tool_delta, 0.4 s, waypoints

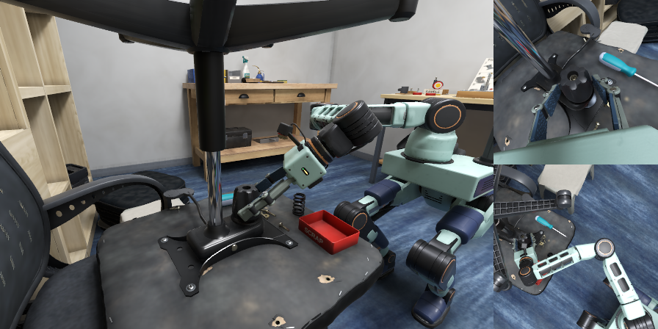R 9 263 486, -73 67 11, 15 -1 99, 77. Base. Camera 886, 0 33 94, 100 0 0

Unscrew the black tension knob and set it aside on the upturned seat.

R502503502500500500460 B500500500
